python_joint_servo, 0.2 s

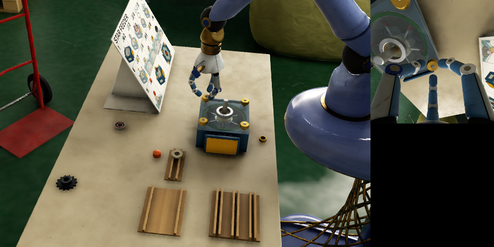R joints -26 34 -29 113 27 40 21, 485 20 114, 1 2 -100, 76 -65 -1, 30, tips 0 -23 146, 20 10 145, -20 14 146. Torso joints 591. Base. Camera 186 1270 980, 22 -76 -61, -95 -31 4
arm.servo_j([-0.451, 0.585, -0.509, 1.973, 0.463, 0.691, 0.361])
arm.gripper.move(0.030)
arm.move_thumb(0.000, -0.023, 0.146)
arm.move_index(0.020, 0.010, 0.145)
arm.move_middle(-0.020, 0.014, 0.146)
torso.move(0.591)
base.move(0.000, 0.000, 0.000)

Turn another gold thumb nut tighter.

arm.servo_j([-0.489, 0.496, -0.465, 1.971, 0.331, 0.750, 0.189])
arm.gripper.move(0.035)
arm.move_thumb(0.000, -0.025, 0.147)
arm.move_index(0.022, 0.012, 0.146)
arm.move_middle(-0.023, 0.013, 0.147)
